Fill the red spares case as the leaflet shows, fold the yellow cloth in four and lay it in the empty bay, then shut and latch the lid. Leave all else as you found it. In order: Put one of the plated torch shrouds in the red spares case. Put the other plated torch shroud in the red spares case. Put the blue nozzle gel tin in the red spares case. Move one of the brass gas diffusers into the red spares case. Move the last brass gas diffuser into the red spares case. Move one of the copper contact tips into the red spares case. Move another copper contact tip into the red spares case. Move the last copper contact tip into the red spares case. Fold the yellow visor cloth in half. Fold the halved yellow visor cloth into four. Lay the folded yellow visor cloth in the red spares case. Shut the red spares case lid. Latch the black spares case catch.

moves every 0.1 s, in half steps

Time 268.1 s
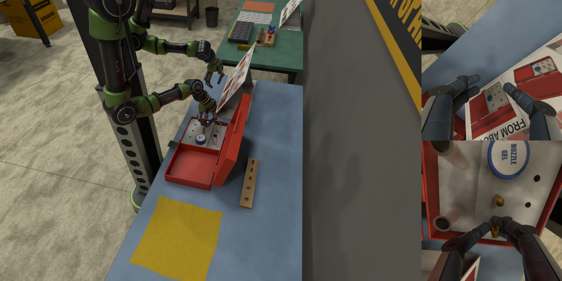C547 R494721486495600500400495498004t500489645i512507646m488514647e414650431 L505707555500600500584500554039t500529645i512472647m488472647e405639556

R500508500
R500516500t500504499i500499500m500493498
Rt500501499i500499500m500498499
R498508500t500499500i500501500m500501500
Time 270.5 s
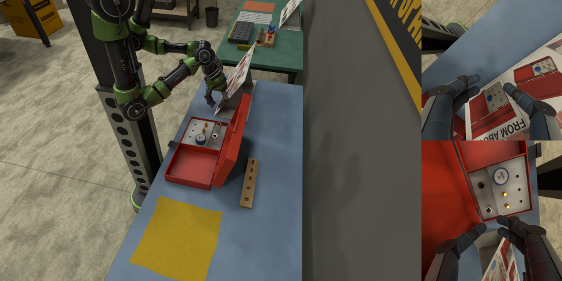C547 R507681478499600500410499545016t500483645i512516646m488517646e422651439 L505707555500600500584500554039t500529645i512472647m488472647e405639556

R564388456499548496500
R569394453499548494500t500499501
R576406446501548494500
R584422442501548494500
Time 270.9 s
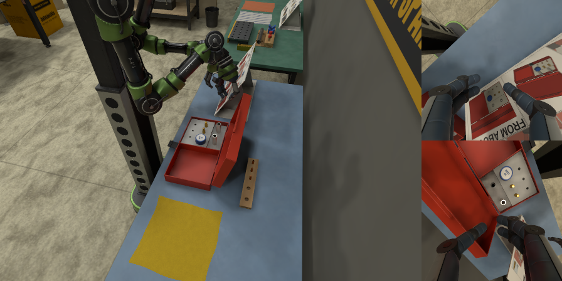C547 R519663470503600501426502568017t500483646i512517647m488517647e436651447 L505707555500600500584500554039t500529645i512472647m488472647e405639556

R593442436503548495500
R598460432503546495500
R599482429505546495500
R593500427505548497500
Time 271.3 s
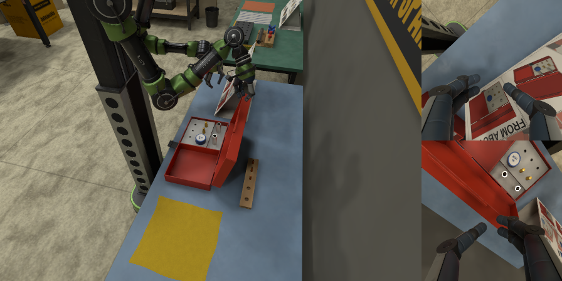C547 R536657458505600502448501585017t500483646i512517647m488517647e452648451 L505707555500600500584500554039t500529645i512472647m488472647e405639556

R584518428504548499500
R576530428504548499500
R568542430504548501500
R559550433502548500500
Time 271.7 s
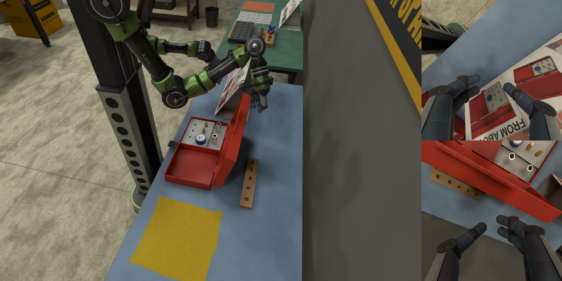C547 R549663446506600504474498596017t500483646i512517647m488517647e463644449 L505707555500600500584500554039t500529645i512472647m488472647e405639556

R550556435502548502500
R542560437502546502500
R535564438502546502500
R529566441502548502500
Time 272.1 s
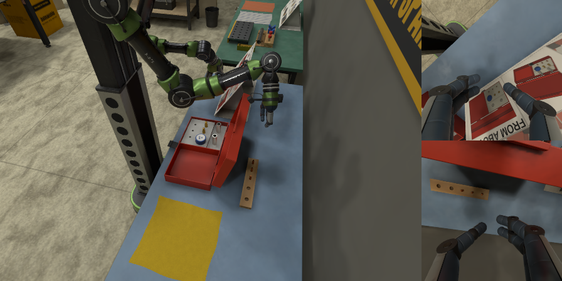C547 R557673436504600503501497600017t500483646i512517647m488517647e471641446 L505707555500600500584500554039t500529645i512472647m488472647e405639556

R524566444502548502500
R520566445502548502500
R515566446500548502500
R511564449500548502500
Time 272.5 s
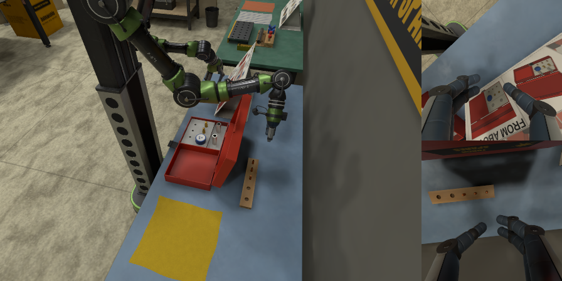C547 R560685426503600503529496596017t500483646i512517647m488517647e477637443 L505707555500600500584500554039t500529645i512472647m488472647e405639556

R504564452500548500500
R497562454502548500500
R492560458502546498500
R488558459502546498500
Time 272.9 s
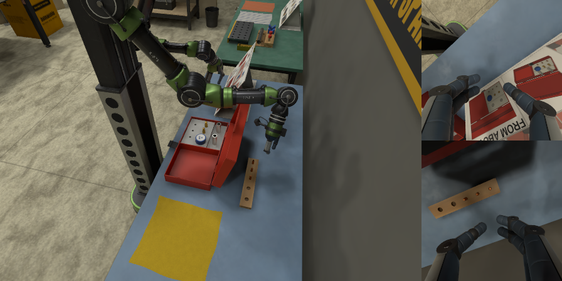C547 R561696419504600503554495584017t500483646i512517647m488517647e481634439 L505707555500600500584500554039t500529645i512472647m488472647e405639556

R483556462502548498500
R479554463502548498500
R474552468502548500500
R470550469504548501500
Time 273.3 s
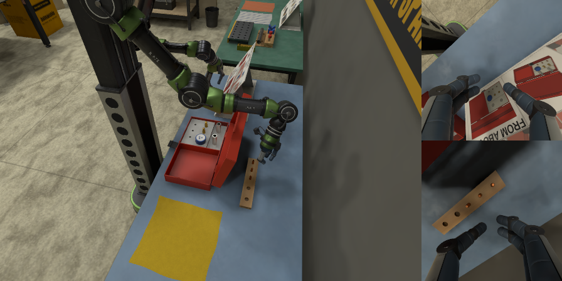C547 R557705413505600503575494565017t500483646i512517647m488517647e483632435 L505707555500600500584500554039t500529645i512472647m488472647e405639556

R465548472504548499500
R463546474504548499500
R457544479504546501500
R455542480504546501500
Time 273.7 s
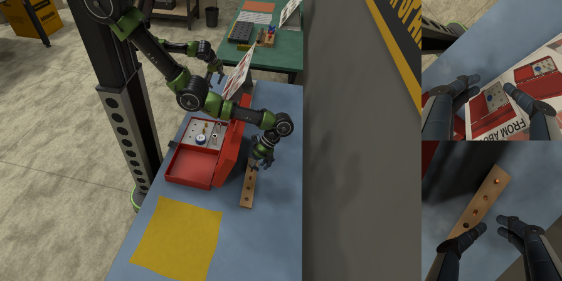C547 R551713409506600504590493542017t500483646i512517647m488517647e483633431 L505707555500600500584500554039t500529645i512472647m488472647e405639556

R455540482504544501500
R456536485504542501500
R464528488502534500500
R473518492502524500500
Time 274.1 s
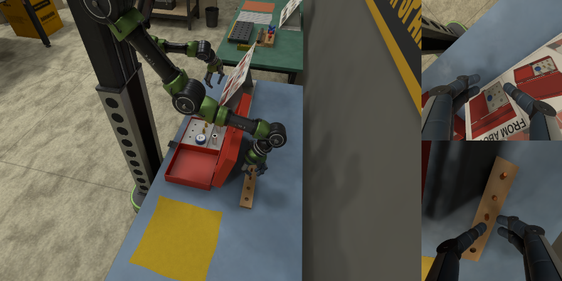C547 R545719406507600504598493520017t500483646i512517647m488517647e479634429 L505707555500600500584500554039t500529645i512472647m488472647e405639556

R484510497500514500500
hold
hold
hold
R496512499
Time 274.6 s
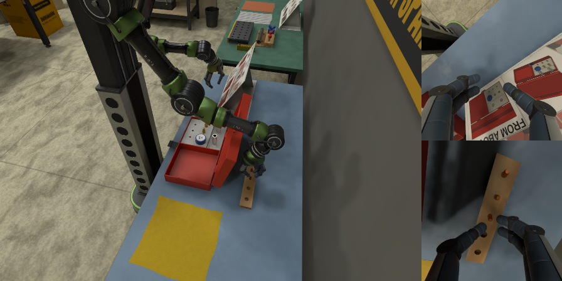C547 R543721406507600504599493516017t500483646i512517647m488517647e478635428 L505707555500600500584500554039t500529645i512472647m488472647e405639556

R496526499
R496534499
R496534499
R498522500
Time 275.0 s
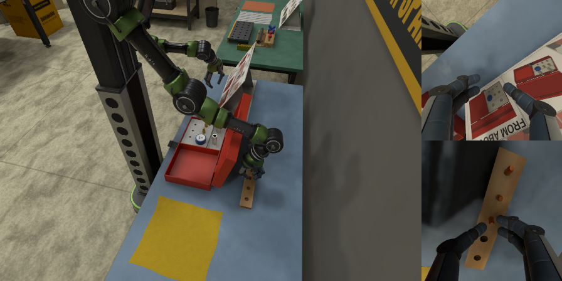C547 R543725406507600504598493516017t500483646i512517647m488517647e481633428 L505707555500600500584500554039t500529645i512472647m488472647e405639556

hold
hold
Rt500505500i500495500m500495500
Ri500494500m500494500
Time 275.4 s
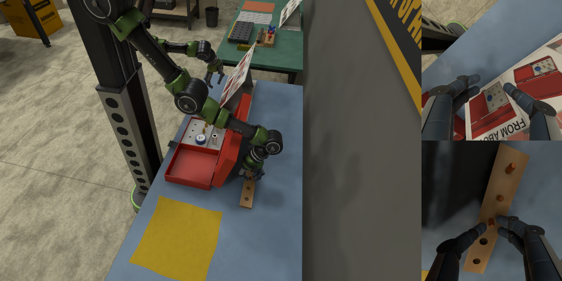C547 R543727406507600504598493516016t500483646i512516647m488516647e482633427 L505707555500600500584500554039t500529645i512472647m488472647e405639556

Rt500506500m500494500
Rt500506500i500494500m500494500
Rt500506500i500494500m500494500
Rt500501500i500498500m500494500
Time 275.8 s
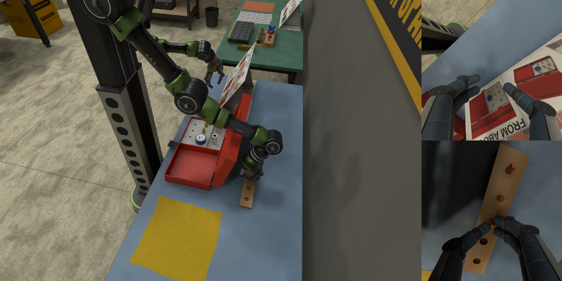C547 R543727406507600504598493516003t500490646i512511648m488509647e482633427 L505707555500600500584500554039t500529645i512472647m488472647e405639556

Rt500503498i500496498m500498498
Rt500504497i500495497m500498498
R498496502
R498482502t500505499i500494498m500498500
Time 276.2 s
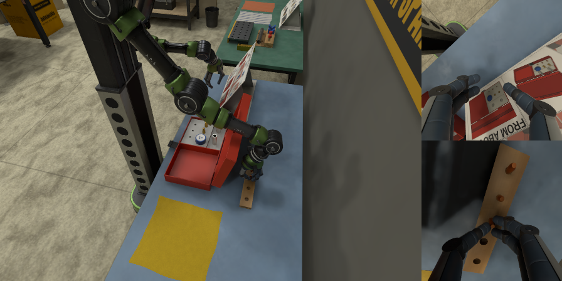C547 R543727406507600504598493516000t500490645i512510647m488506645e482633427 L505707555500600500584500554039t500529645i512472647m488472647e405639556

R498470502500498500500m500499500
R498466500500492502500
R503468496500484502500
R510466492498472502500
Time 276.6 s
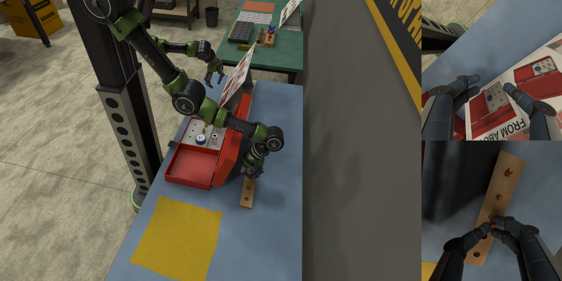C547 R543722405506600504598493520000t500491646i512511648m488505645e479634428 L505707555500600500584500554039t500529645i512472647m488472647e405639556

R519460486496462501500
R529450479496456501500
R535440477494454499500
R538430473494454499500
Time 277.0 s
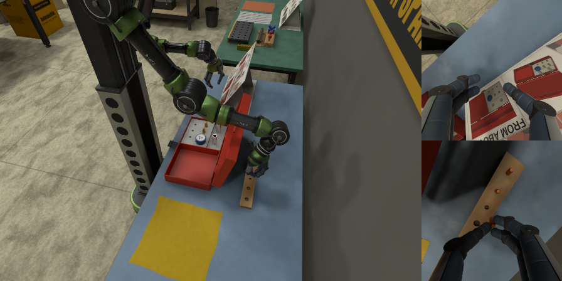C547 R548715402505600503591494542000t500491646i512511648m488505645e481634429 L505707555500600500584500554039t500529645i512472647m488472647e405639556

R534424472493452496500
R528418473493452496500
R521414476493452494500
R510408482491454494500
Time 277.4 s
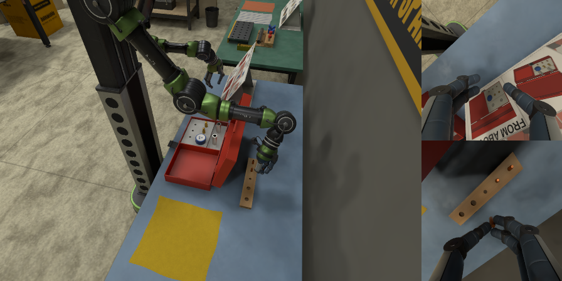C547 R553701398506600501575495566000t500491646i512511648m488505645e480634430 L505707555500600500584500554039t500529645i512472647m488472647e405639556

R499404487491454494500
R481402494489454494500
R469398500489454494500
R454396507489454492500
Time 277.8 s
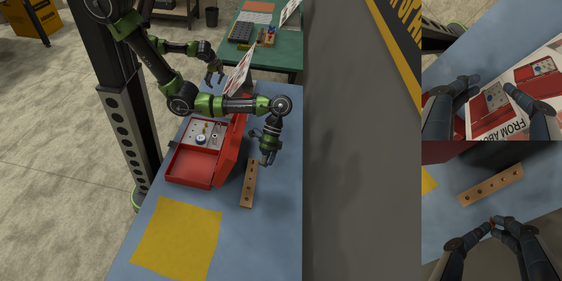C547 R552685396510599498555496584000t500491646i512511648m488505645e472639432 L505707555500600500584500554039t500529645i512472647m488472647e405639556

R440394514489456492500
R426394521489456492500
R416396530487456493500
R407404536487456495500
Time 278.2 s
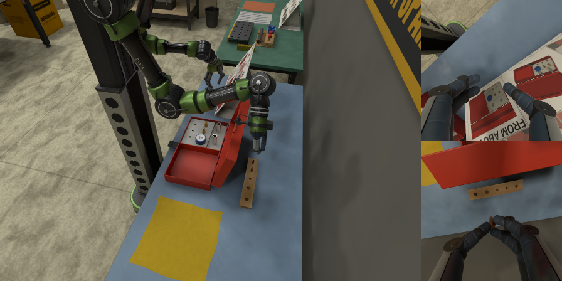C547 R541667399516599495531500595000t500491646i512511648m488505645e460645436 L505707555500600500584500554039t500529645i512472647m488472647e405639556

R399416544488458498500
R391434553490460500500
R387456562493462505500
R389490571494466509500
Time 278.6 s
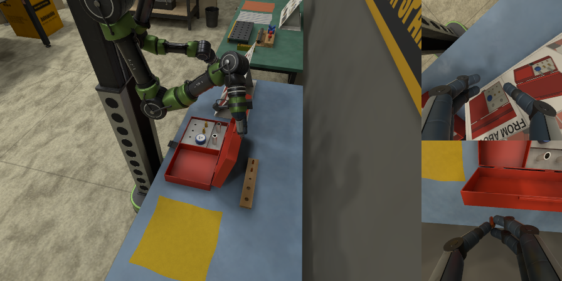C547 R524655407519598492508507599000t500491646i512511648m488505645e444650440 L505707555500600500584500554039t500529645i512472647m488472647e405639556

R396522579498470512500
R407554583501476515500
R417572583505482517500
R426584581507486518500
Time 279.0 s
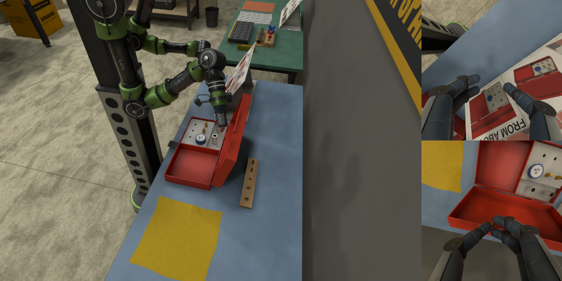C547 R508661420512599494492507599000t500491646i512511648m488505645e426651443 L505707555500600500584500554039t500529645i512472647m488472647e405639556

R434590580507488516500
R438592581507490514500
R440594582507492514500
R440594582508492512500
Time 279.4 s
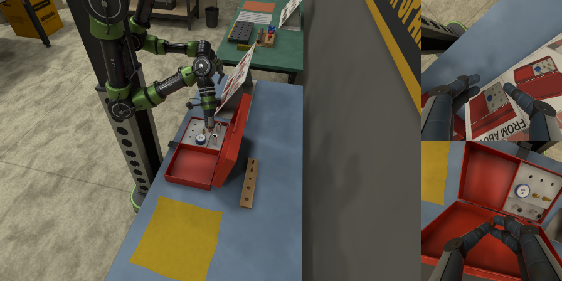C547 R497677434504600497485503599000t500491646i512511648m488505645e412650440 L505707555500600500584500554039t500529645i512472647m488472647e405639556

R442594582506492509500
R442594582507492507500
R440594584507492507500
R440592584507492507500
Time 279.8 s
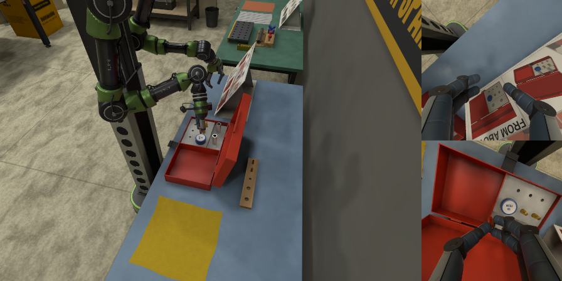C547 R487693448499600500480500598000t500491646i512511648m488505645e405648434 L505707555500600500584500554039t500529645i512472647m488472647e405639556

R440592584507494506500
R445588578507494504500
R449584571507496504500
R460568557508496502500
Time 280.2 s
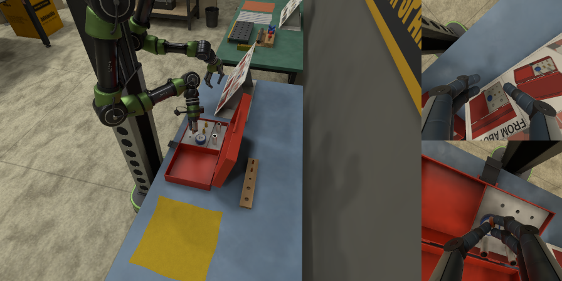C547 R478708462496600503477496597000t500491646i512511648m488505645e406647427 L505707555500600500584500554039t500529645i512472647m488472647e405639556

R473548541508498502500
R485526523
R493512513
hold
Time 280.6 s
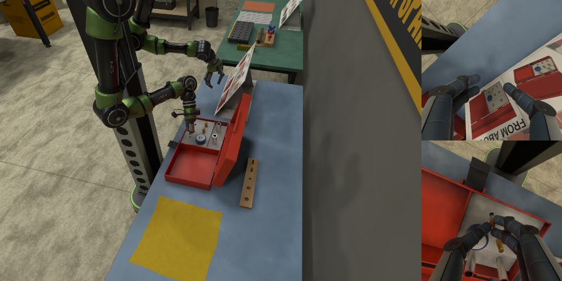C547 R474714467496600506476493597000t500491646i512511648m488505645e407647425 L505707555500600500584500554039t500529645i512472647m488472647e405639556

hold
hold
hold
R500512500
R500524500
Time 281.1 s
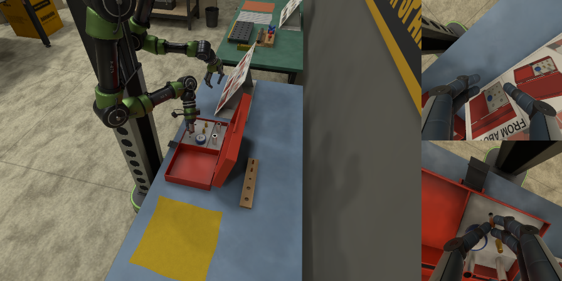C547 R474715467496600506476493597000t500491646i512511648m488505645e407647425 L505707555500600500584500554039t500529645i512472647m488472647e405639556

R498530500
R498526500
R498522500
R500518500
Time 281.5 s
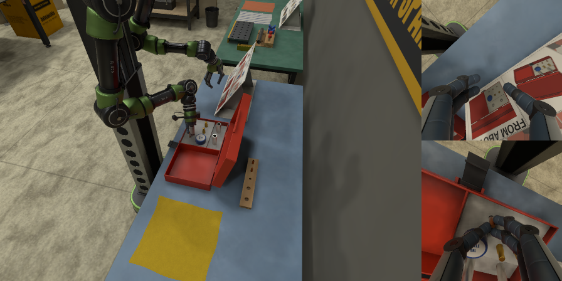C547 R474720467495600506476493597000t500491646i512511648m488505645e408648426 L505707555500600500584500554039t500529645i512472647m488472647e405639556

R500512500
hold
hold
hold
